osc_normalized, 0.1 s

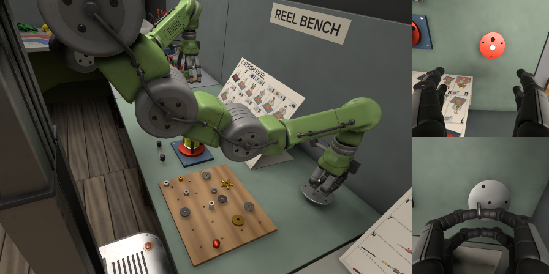R 615 -287 67, 0 0 -100, 98 17 0, 2, tips 18 -10 130, 18 8 130, -18 6 129, -18 -6 129. L 445 372 199, 0 0 -100, -1 100 0, 126, tips 18 74 147, 18 -74 147, -18 -74 147, -18 74 147. Base. Camera 58 -582 588, 38 73 -57, 90 -42 6

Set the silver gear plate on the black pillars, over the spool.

[-0.099, 0.078, 0.069, -0.002, -0.002, -0.015, 1.00, 0.000, 0.000, 0.000, 0.000, 0.000, 0.000, 0.000, 0.000, 0.000, 0.000, 0.000, 0.000, 0.000, 0.000, 0.000, 0.000, 0.000, 0.000, -1.00, 0.000, 0.000, 0.000, 0.000, 0.000, 0.000, 0.000, 0.000, 0.000, 0.000, 0.000, 0.000, 0.000, 0.000, 0.000]
